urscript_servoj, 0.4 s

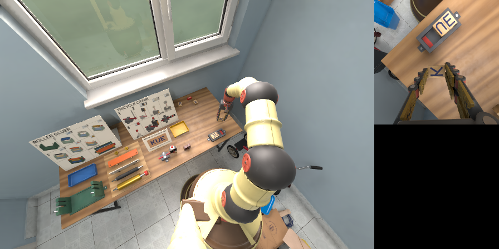R joints 3 24 54 61 0 49 2, 622 -29 101, -14 0 -99, 8 100 -1, 43. Torso joints 265. Base. Camera 44 198 989, 48 5 -88, 11 -99 0
servoj([0.0501, 0.4177, 0.9353, 1.0579, -0.0012, 0.8621, 0.0295])
rq_move(173)
set_torso([0.265])
set_base([0.000, 0.000, 0.0000])

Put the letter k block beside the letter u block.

servoj([0.1572, 0.2779, 1.0155, 1.2343, 0.2288, 0.7939, 0.3752])
rq_move(191)
set_base([0.000, 0.000, -0.0003])
